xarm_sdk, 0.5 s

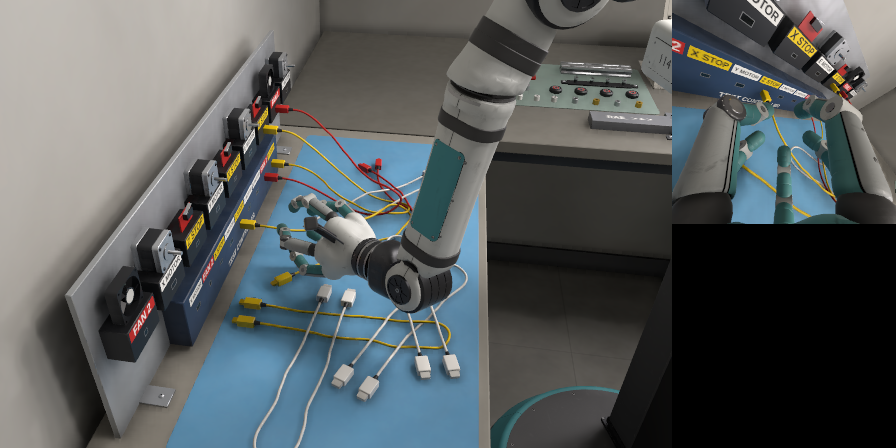R 672 -110 89, 55 -82 -16, -83 -52 -22, 49, tips 0 -32 147, 31 -10 147, 19 26 147, -19 27 146, -31 -10 146. Camera 723 708 688, -10 -80 -59, -99 14 -1
arm.set_servo_cartesian([672.5, -109.7, 89.0, -126.1, -73.9, -110.8])
arm.set_gripper_position(262)
arm.move_thumb(0.0, -32.2, 146.8)
arm.move_index(30.8, -10.2, 146.7)
arm.move_middle(18.7, 25.9, 146.8)
arm.move_ring(-19.2, 26.7, 146.3)
arm.move_little(-30.7, -9.9, 146.5)

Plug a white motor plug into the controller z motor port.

arm.set_servo_cartesian([658.8, -72.8, 84.6, -139.7, -57.2, -134.1])
arm.set_gripper_position(261)
arm.move_thumb(0.0, -32.6, 146.8)
arm.move_index(30.4, -10.5, 146.6)
arm.move_middle(18.7, 26.0, 146.7)
arm.move_ring(-19.3, 26.7, 146.3)
arm.move_little(-30.9, -9.9, 146.4)
